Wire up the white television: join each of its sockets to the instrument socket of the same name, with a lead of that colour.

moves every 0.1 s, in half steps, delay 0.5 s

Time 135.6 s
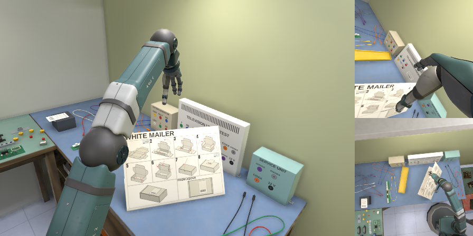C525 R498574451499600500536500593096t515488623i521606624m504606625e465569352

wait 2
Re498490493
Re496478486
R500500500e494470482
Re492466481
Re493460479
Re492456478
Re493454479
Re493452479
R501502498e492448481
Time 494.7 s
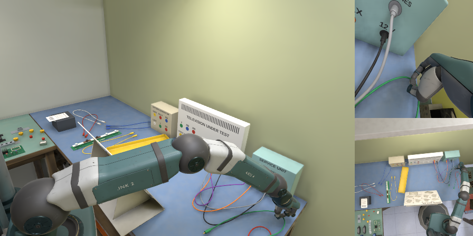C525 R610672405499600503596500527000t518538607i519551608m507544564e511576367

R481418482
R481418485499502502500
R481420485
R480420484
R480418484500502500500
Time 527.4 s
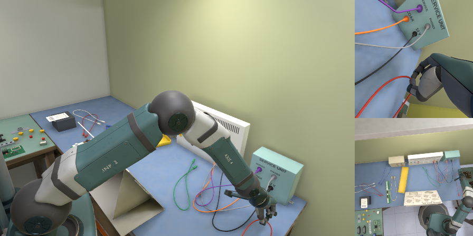C525 R587661390521595476576499565000t518539607i519552609m507544565e497548362

R455420460499506502500t501508495i502492495m500500499
R453422456499506502500t500509495m500500499
R450426453499506502500t499509495
R447430451500508500500
R445434447500510500500
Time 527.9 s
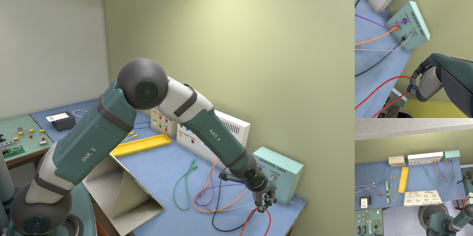C525 R577638382520595476578499562000t518539607i519552609m507545564e481530355

R445436444499510502500
R448440446499508502500
R450442450499508502500
R455444457499508502500
R460444463499508502500
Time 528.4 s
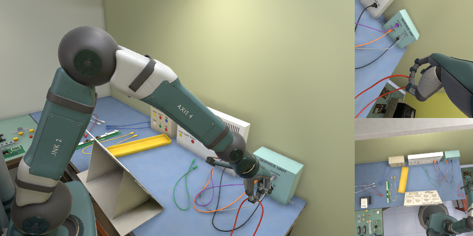C525 R563619369519595475582499557000t521539608i524551609m507545563e460518347

R468448470499506502500
R473450476499504502500
R477452490t497508495i496494495
R482454504502500501500t497506497i496496497
R487458520502498501500t498505497i497496497
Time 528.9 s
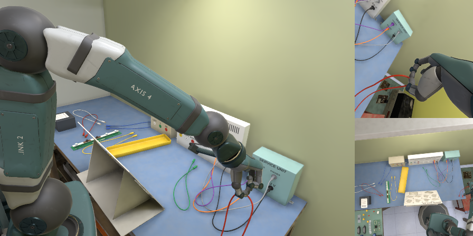C525 R549603357517595474586499551000t521539608i524551609m507545563e439514342

R493462535502494501500m500500501
R496464550503492502500
R496466563503490502500m500500502
R496470573503488502500
R496474583505486504500
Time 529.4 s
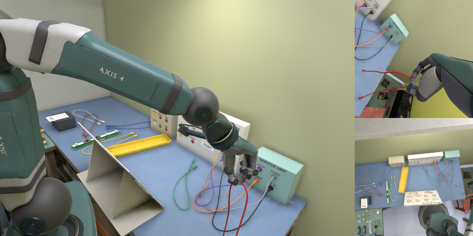C525 R543590357516595474586499550000t518539607i520552609m507545563e428514340

R494476595505486504500t500506497i501495497
R492478603508484503500t500506496i501494496m500500499
R490482609506484505500t500507496
R487484610506484505500t500508495i501493495m500500498
R483486612506486505500t501509495i502492495
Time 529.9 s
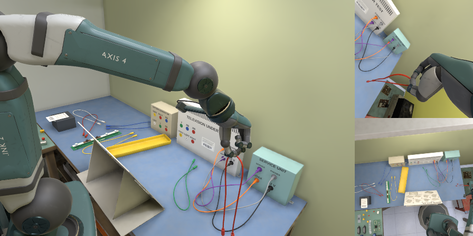C525 R542581374516596478581500559000t518539607i519552609m507545565e429514340

R477490609506486505500
R473492609506486505500
R467494609506486505500
R463496608506486505500
R460500606505486504500
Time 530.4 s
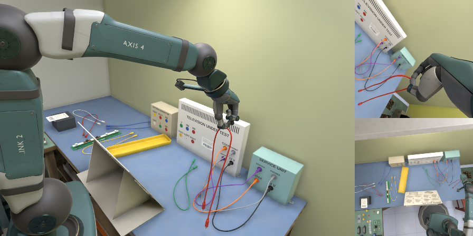C525 R540576402514598485571500570000t518539607i519552609m507545563e437514343

R455502605505486504500
R451504604506486505500
R449506603506488505500
R448508602505488507500
R448508602503488505500
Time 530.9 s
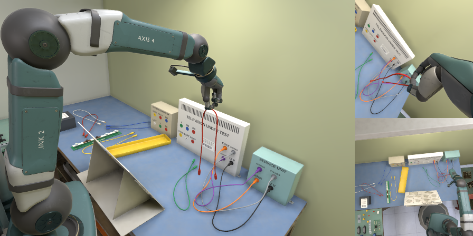C525 R531575430511599491561500579000t518539607i519552609m507545563e444515351

R445508602503488505500
R446506600503490505500
R448506594503492505500
R453506588505492504500
R457504581505492504500
